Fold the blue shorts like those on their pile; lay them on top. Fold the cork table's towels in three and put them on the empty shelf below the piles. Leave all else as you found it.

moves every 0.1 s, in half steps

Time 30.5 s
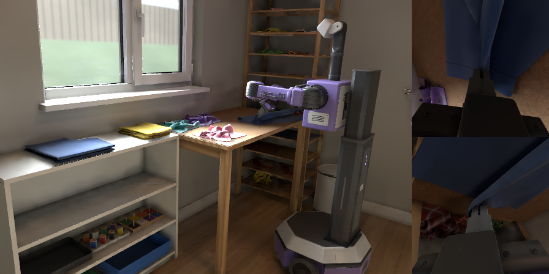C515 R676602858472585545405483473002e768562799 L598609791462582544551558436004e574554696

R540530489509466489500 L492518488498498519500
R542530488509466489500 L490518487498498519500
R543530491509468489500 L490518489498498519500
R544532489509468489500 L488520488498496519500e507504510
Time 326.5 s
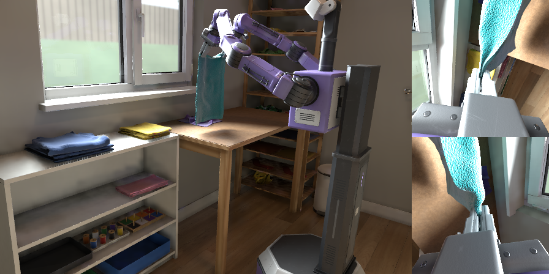C515 R532513741459585533434447553008e630502722 L502513703459585533566553447007e541509615

hold
hold
hold
hold
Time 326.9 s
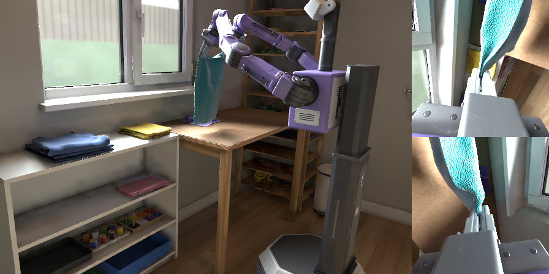C515 R532513742459585533434447553008e630502722 L501513703459585533567553447007e541509615

hold
hold
hold
R500500500
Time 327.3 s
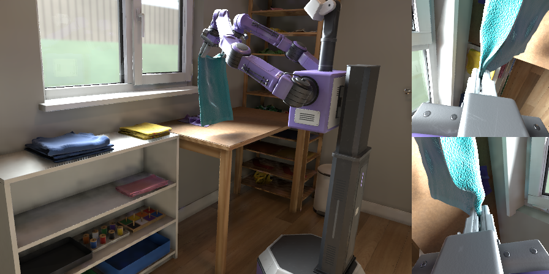C515 R532513742459585533434447553008e630502722 L501513703459585533566553447007e541509615

hold
hold
hold
hold
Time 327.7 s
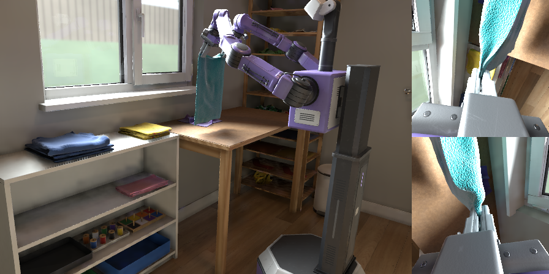C515 R532513742459585533434447553008e630502722 L501513703459585533566553447007e541509615

hold
hold
hold
hold
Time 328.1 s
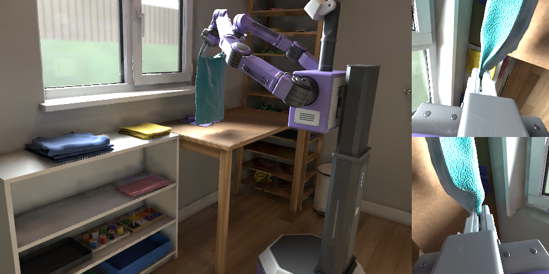C515 R532513742459585533434447553008e630502722 L501513703459585533566553447007e541509615

hold
hold
hold
hold
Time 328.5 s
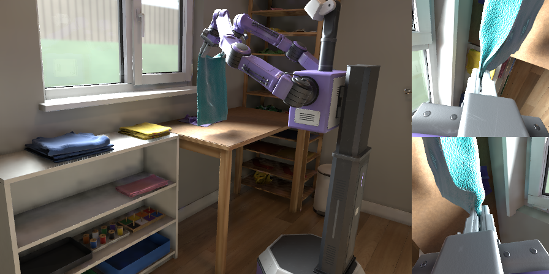C515 R532513742459585533434447553008e630502722 L501513703459585533566553447007e541509615

hold
hold
hold
hold
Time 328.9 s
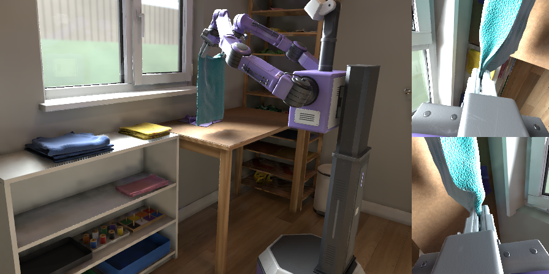C515 R532513742459585533434447553008e630502722 L501513703459585533566553447007e541509615

hold
hold
hold
hold
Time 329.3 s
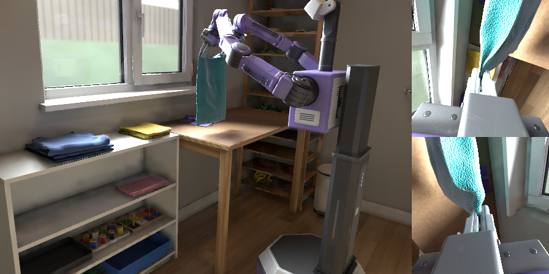C515 R532513742459585533434447553008e630502722 L501513703459585533566553447007e541509615

hold
hold
hold
hold
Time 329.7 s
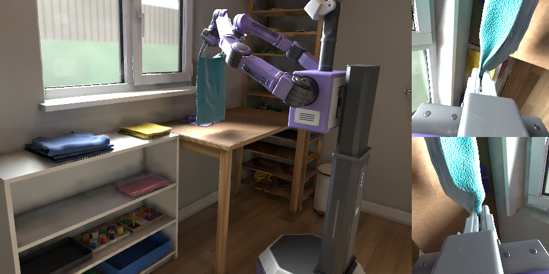C515 R532513742459585533434447553008e630502722 L501513703459585533566553447007e541509615

hold
hold
hold
hold
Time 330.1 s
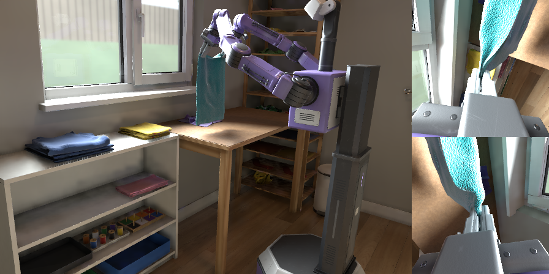C515 R532513742459585533434447553008e630502722 L501513703459585533566553447007e541509615

hold
hold
hold
hold
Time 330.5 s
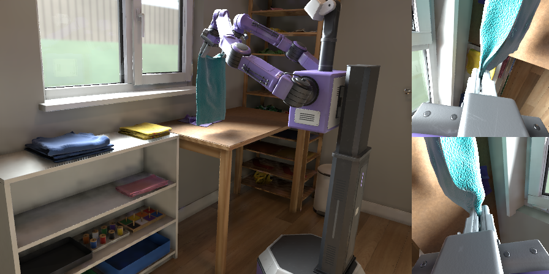C515 R532513742459585533434447553008e630502722 L501513703459585533566553447007e541509615

hold
hold
hold
hold
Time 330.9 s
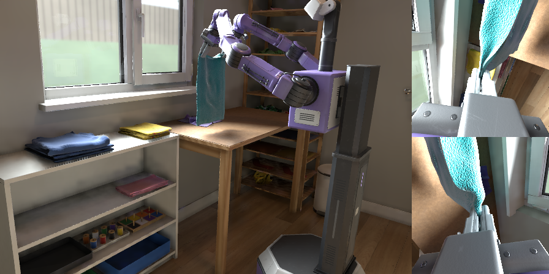C515 R532513742459585533434447553008e630502722 L501513703459585533566553447007e541509615

hold
hold
R501510498 L501510498
R503522499 L501522498
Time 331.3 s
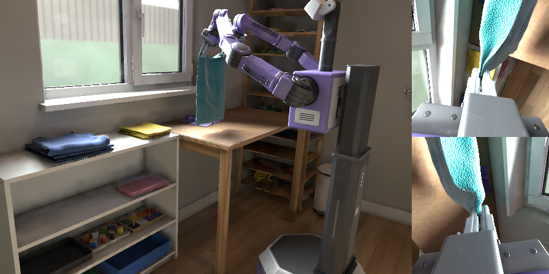C515 R532513741459585533434447553008e631502722 L501513703459585533566553447007e540509615

R503530499498500499500 L501530498498500499500
R503530499 L503530499
R501528498499500497500 L503528499
R504528495499500497500 L504530495498502499500
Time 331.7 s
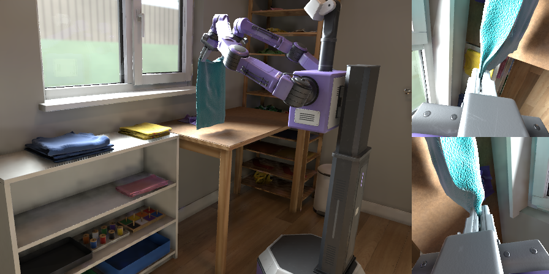C515 R532519741459585533434448554008e632504725 L502519703459585532567552447007e538512612

R515532487497500497500 L515532487497502497500
R529536478495500496500 L526536476496500494500e479516473
R537538471494500493500 L537538471494500493500e479516469
R541538468492500492500 L541538468494500493500e481512470
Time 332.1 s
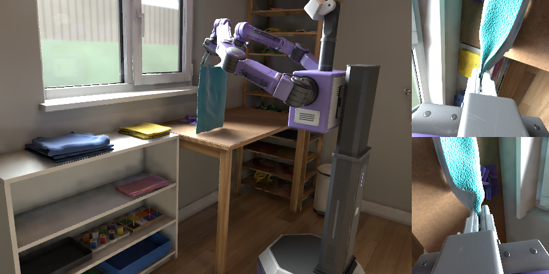C515 R536526738461587531432451555008e637504729 L506526700461587531568549445007e535514608

R539538467493498490500 L541538468492500492500e485510469
R538538469493500490500 L539538467493500490500
R538538469493500490500e524508519 L538538469493500490500
R540538470492500492500 L538538469493500490500
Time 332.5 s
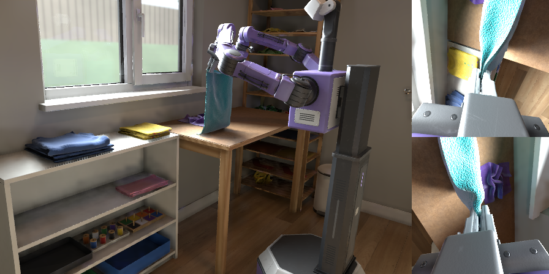C515 R543533732466590527430457557008e642505733 L513533694466590527570544444007e532516602

R540542470494500493500 L538542469492500492500
R540546470494500493500 L537546471492500492500
R538548469495500491500 L537548471494500493500e489516475
R535546470492500492500 L535548470495500491500e489518475
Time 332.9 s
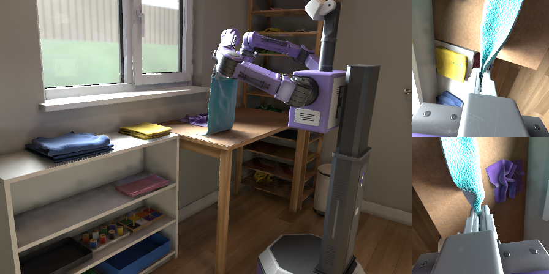C515 R551541726470592524428462558008e646506736 L520541688470592524572538442007e530518596

R535548470492500492500 L537548471494500493500e491516476
R537548471492500492500 L537548471492500492500e493512477
R537548471495500491500 L538548469492500492500e492514479
R537548471495500491500 L538548469493502490500
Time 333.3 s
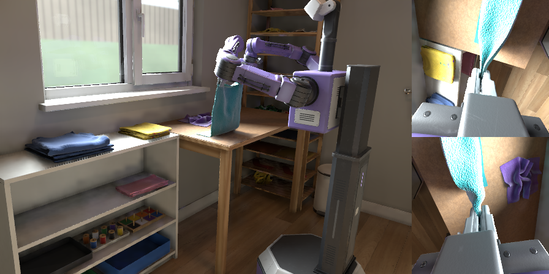C515 R558550721474595520426467559008e650508738 L527550683474594520574533441007e528521592

R535548470494500493500 L535548470495500491500
R538548469492500492500e514516513 L535548470492500492500
R537548471492500492500e511518514 L537548471492500492500
R537548471492500492500 L537548471492500492500
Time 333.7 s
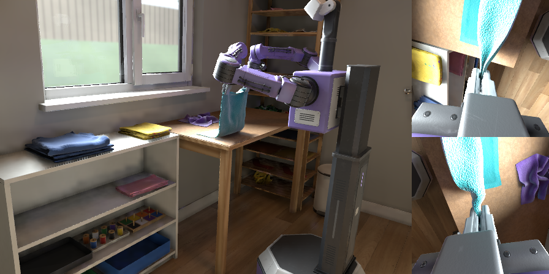C515 R564559715479596517425473560008e653510741 L534559677479596517575527440007e527523588

R536550472494500493500 L537550471495500491500
R535552470493500490500 L535552470493500490500
R535552470493500490500 L535552470493500490500e495522487
R536552472493500490500 L535552472492500492500e495524491
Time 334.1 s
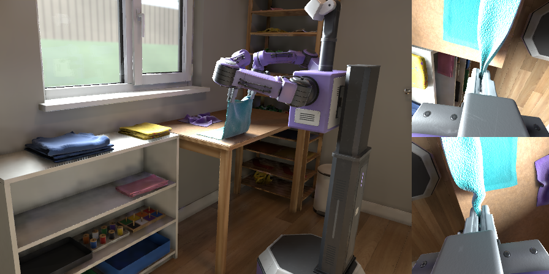C515 R571569710484598513424479562008e654512742 L541569671484598513576521439007e526526585

R536552472493500490500 L535552472492500492500
R536552472493500490500 L535552472492500492500
R536552472492498492500e502522510 L535552470493500490500
R536552472492498492500e503526512 L535552470493500490500
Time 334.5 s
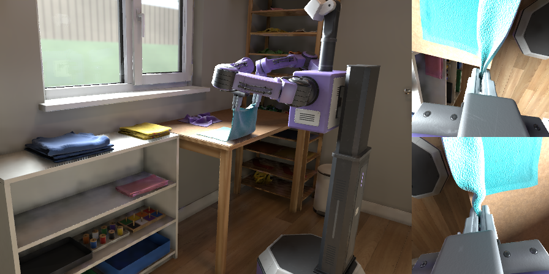C515 R578579705489599509423486562008e655515744 L547578666489599509577515438007e525530583

R536550472492500492500e502524510 L535552470493500490500
R537550471494500493500e501518507 L535552470492500492500
R537550471494500493500e501518507 L535550470494500493500
R540550470494500493500e499520506 L536550468494500493500
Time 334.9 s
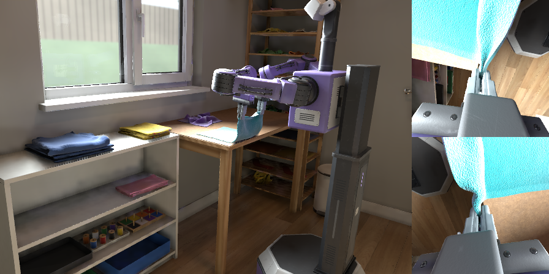C515 R585588699494600505422492562008e655519746 L554588661494600505578508438007e525534581

R539550471494500493500 L536550468494500493500
R539550471494500493500 L538550469494500493500
R537550471494500493500 L536550468494500493500e499530493
R537550471494500493500 L536550468494500493500
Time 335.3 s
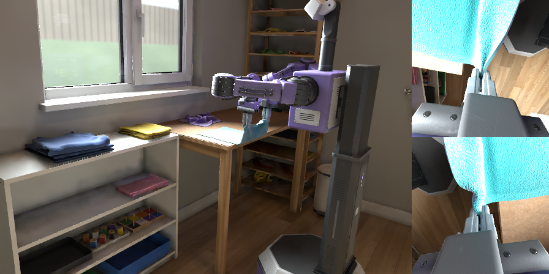C515 R592598694498600501422498563008e655523747 L561598655498600502578503438007e524538579

R534542473494500493500e498522505 L532540473494500493500
R530532476494500493500e498522504 L528532475494500493500
R527524479494500493500 L525526478494500493500
R526524481494500493500 L525524478494500493500
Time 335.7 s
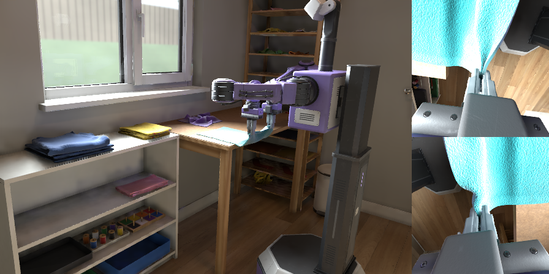C515 R598604690503600498422503563008e654526747 L566604650502600498578497438007e524543578

R526526481494500493500 L525524478494500493500
R524524480494500493500 L524522480494500493500
R523518482496500494500 L522520481494500493500
R521514483495500496500 L521514483494500493500
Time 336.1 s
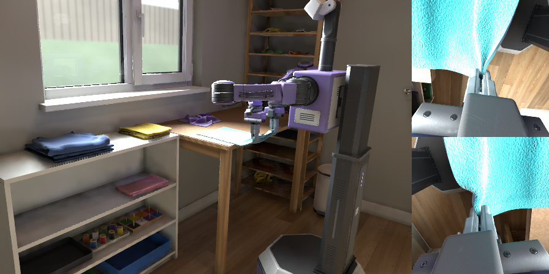C515 R603609686507600495422509562008e653528748 L571609646506600495578492438007e525545578

R520512485495500496500 L520512485496500494500
R517510486 L517510486
R512506492499500497500 L511506490497500497500
R504502495
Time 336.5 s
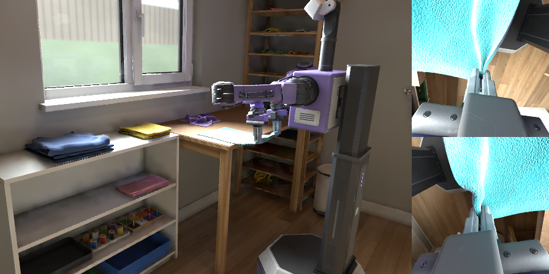C515 R606611684509599493423512562008e653529748 L574611644509599493578488438007e525545577

hold
hold
hold
L502500501
R499496502 L499498502
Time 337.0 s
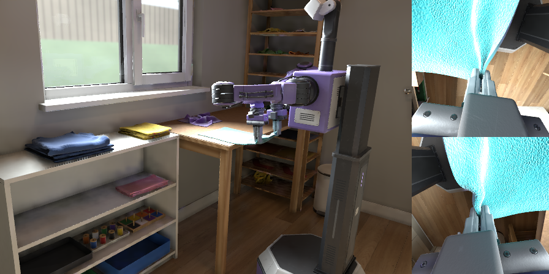C515 R606611683509599493423512562008e653529747 L574611644510599492578488438007e525545577

R492486508498500499500e509504504 L492486508
R487472514 L484474512500502500500
R482464516497500497500 L479464517499502497500
R480462520 L477462518
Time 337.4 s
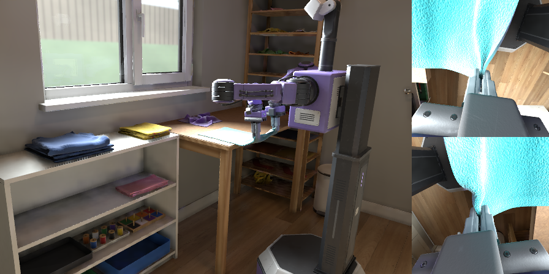C515 R603606686510599491423513562008e654528748 L571606646510599492577487437007e524543578

R472462523495500496500e503488497 L472462525497502497500e499486508
R468462527495502496500e504496500 L465464528495502496500e500488515
R464462532494502493500e497488497 L463464534494502493500e500488520
R463466534494502493500e492486494 L460464535494502493500e500484520
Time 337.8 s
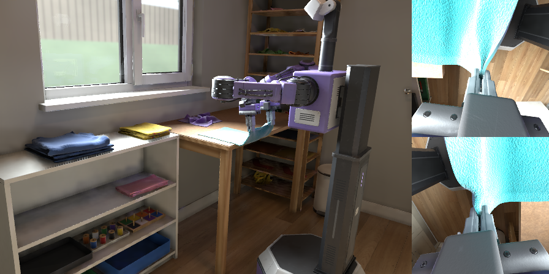C515 R597599691514598488424518562008e655526748 L565599651514598489576483437007e524540580

R461476533494500493500e485492494 L460474535494500493500
R461488533493500490500 L459486534493500490500
R459496534491500490500 L460496535491500490500
R460500535491500490500 L460500535491500490500
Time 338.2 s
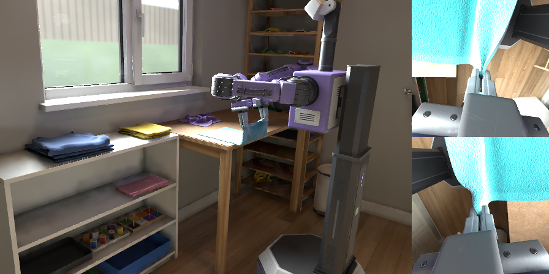C515 R590596697520597483425526561007e651525746 L557596658519597484574475438007e524539585

R464508532491500490500 L465510530491500490500
R468518527491500490500 L467518525491500490500
R470524524491500490500 L471526522491500490500
R471528522491500490490e470528493 L470526524491500490500e504522535
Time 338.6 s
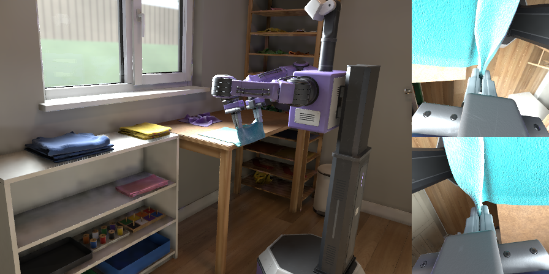C515 R584599702527594478427535560005e646528745 L551600663526594479572466440007e525540591

R472528523491500490500e471528491 L472526525491500490500
R472528523491500490500e467530490 L472526523491500490500
R478528519493500490500 L478528519491500491500
R483526514492500492500 L483528514492500492500
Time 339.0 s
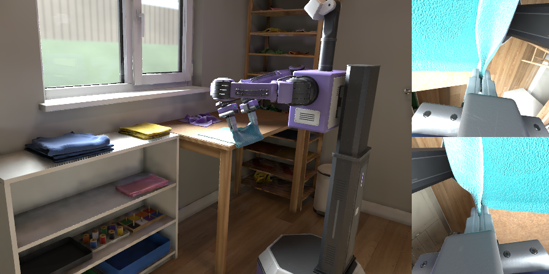C515 R579605706533591473430542558005e640533743 L546605667532591473570458442007e526544597

R487528510492500492500 L487530510492500492500
R487528510492500492500 L487528510492500492500
R487528510492500492500 L487528510492500492500
R488530512492500492500 L486528511494500493500
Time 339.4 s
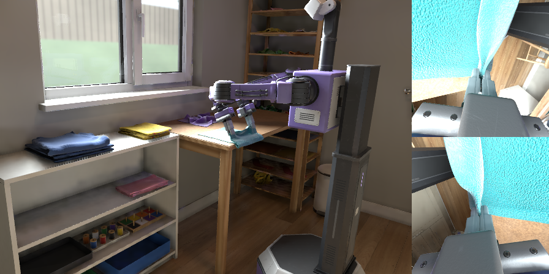C515 R576610708537587469432548555005e635537741 L544610669537588469567452444007e527546603

R487528510492500492500 L489528510495500491500
R489526510494500493523 L489526510494500493522
R493516506 L493516506
R498506504499500497500
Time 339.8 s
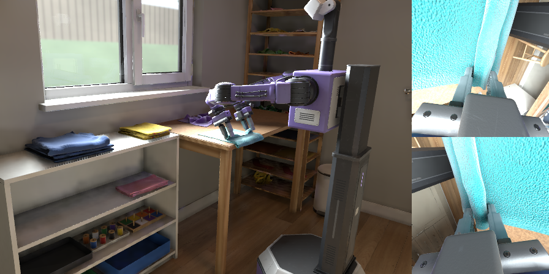C515 R574614710540585466434553554028e631541738 L542614670540585466565447445029e529549607

R501498498 L501498498500500500497
R500494500 L500494500500500500490
R487494510 L489494510502500501505e503506508
R475494522502500501500 L475494522502500501510
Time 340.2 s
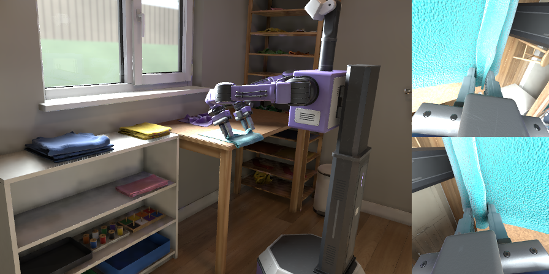C515 R573613711541585466434553554028e631541738 L541613671540585467565448445029e529549608

R466494527503500503500 L466494527501500503500
R464492528503500503500 L465492530503500503500
R465492528503500503500 L465492528
R468492527e476512481 L468492527503500503500
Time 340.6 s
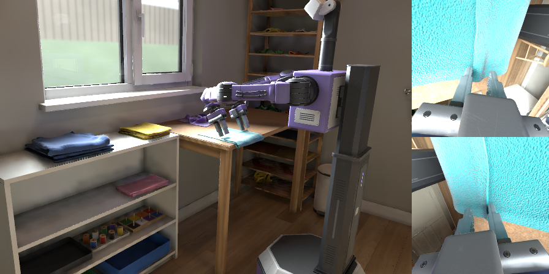C515 R567612716539586467433551555028e626541734 L534612676539586468566449445029e531549613

R478496519 L477494518
hold
R497500501
hold
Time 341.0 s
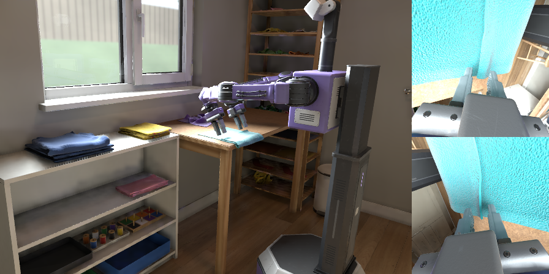C515 R564612718539586468433551555028e624542732 L532612678538587468566450444029e533549616

hold
R485494515506500507506 L483494514505500504505
R469488530510500513511 L465488528510500511511
R458482540512500516500 L456484540513500515500
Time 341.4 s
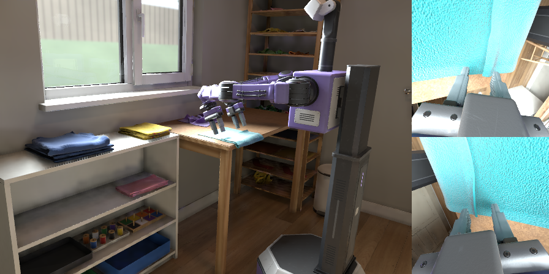C515 R561610721535589471431545556039e624542732 L528610681535589471568455443040e533548617

R457482542513500515506 L456482540512500516505
R455482541515500515500 L454484539512500516500e514496522
R455484541515500515505 L454484539514500517506e512498523
R457484542512500516500 L454484539515500515500
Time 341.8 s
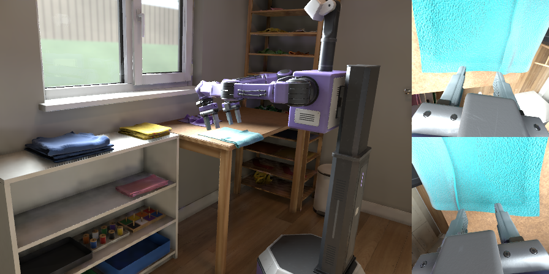C515 R553607729526594479427533560050e621540729 L519607688525594479572467439051e536547622

R459486543512500516500 L455484537513500515500
R466492537512502516500 L461492533512500516500
R473502532515502515500 L469504530512500516500
R476510529515502515500 L473510527514500517500
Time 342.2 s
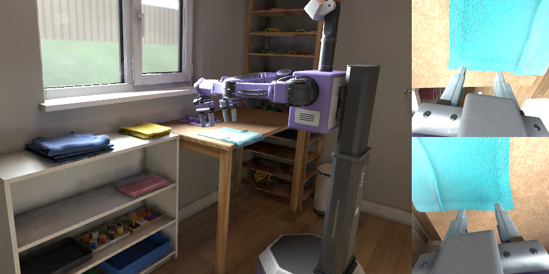C515 R546606736516598486425521563050e619540727 L512607695516598487575479437051e538546626

R476512529513500515500 L473512525515500515500
R476512529512500516500 L474510524515502515500
R479510528513500515500e505506509 L475510522513502515500
R487506520509500510500 L482506516
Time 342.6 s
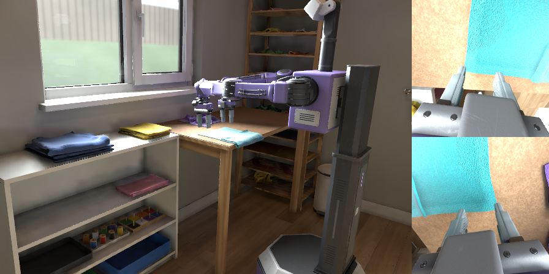C515 R542608741507600495424509564050e620540728 L507609699506600495576492435051e538546625

hold
hold
hold
hold
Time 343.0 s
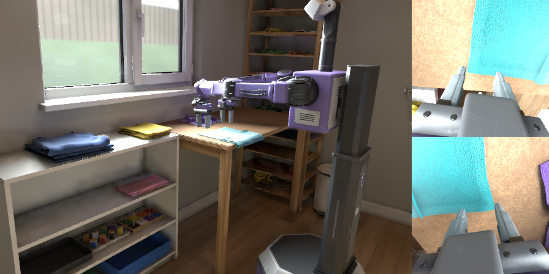C515 R542609742505600495423507564050e620540728 L507609699506600496576493435051e538546626

hold
R497516501500500500492 L499516502500500500492
R496532505 L497532503500498500500
R493546506 L494544504
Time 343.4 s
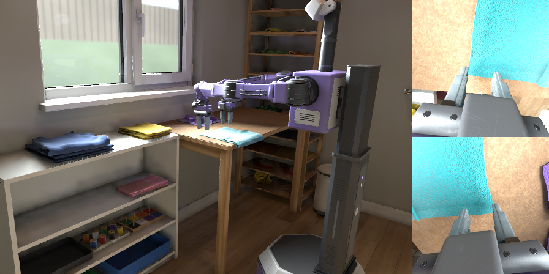C515 R541612742505600495423507564042e619542727 L507612700506600496576493436043e539547627

R494544508500498500500 L492544503
R496534505 L497534503
R499520502 L500522500
R500512500500500500500 L502512501
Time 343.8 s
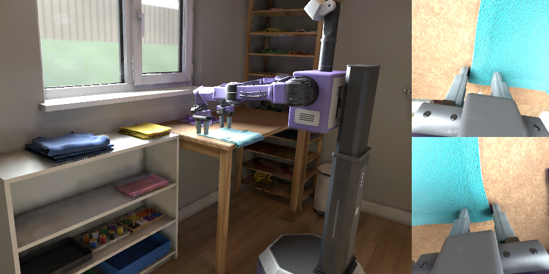C515 R541618743506600495423508563042e617546724 L506618700506600496576493436043e541550629

R501510498 L500510500
hold
R501506498500500500494 L500504500498500499493
R501504498 L501502498
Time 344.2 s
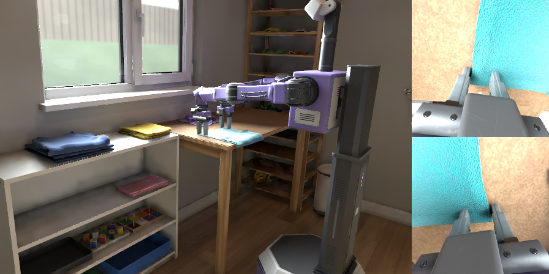C515 R541619743506600495423507563036e617547724 L506619700506600495576492436036e542551630

R503504497498500499490 L503502497500500500494
R504504495 L504504495
R504504495500500500495 L504504495500500500495
R507504494 L504504495e494508489
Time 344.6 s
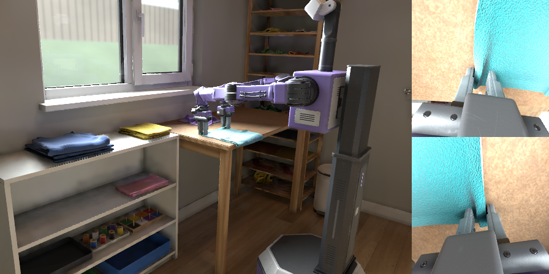C515 R541619742506600495423508563025e618546725 L507619699506600495577493436025e540551628

R506504496500500500495 L504504495500500500495
R506504496 L506504496
R504506495500500500494 L504504495500500500494
R507504494 L507504494
